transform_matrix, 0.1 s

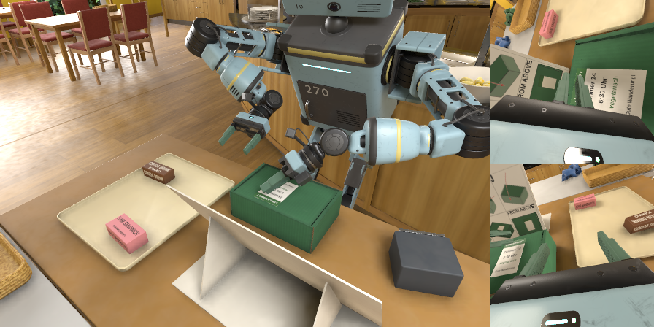R 511 -125 924, 93 0 -36, -1 -100 -2, 90. L 609 67 902, 56 -58 -59, -73 -1 -68, 13. Base. Camera 1167 446 1419, -65 -53 -54, -61 79 -3
right matrix: 0.356 -0.012 0.934 0.511 -0.022 -1.000 -0.005 -0.125 0.934 -0.019 -0.356 0.924; gripper: 0.090
left matrix: -0.384 -0.734 0.560 0.609 -0.817 -0.013 -0.577 0.067 0.431 -0.679 -0.595 0.902; gripper: 0.013
base: 0.000 0.000 0.000

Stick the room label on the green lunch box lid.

right matrix: 0.355 -0.013 0.935 0.511 -0.021 -1.000 -0.006 -0.125 0.935 -0.017 -0.355 0.924
left matrix: -0.383 -0.735 0.560 0.584 -0.817 -0.013 -0.576 0.066 0.431 -0.678 -0.595 0.911
